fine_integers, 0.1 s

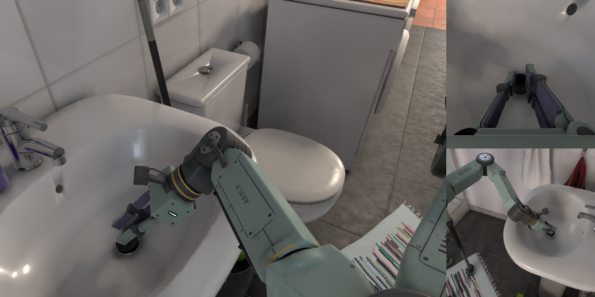R 724 246 755, 59 46 -67, 62 -79 0, 18. Camera 389 503 1281, 35 -68 -65, -88 -47 1
72434,24638,75497,-25010,-8586,-11188,1752

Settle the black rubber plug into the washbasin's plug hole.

72431,24646,75324,-25106,-8656,-11113,0
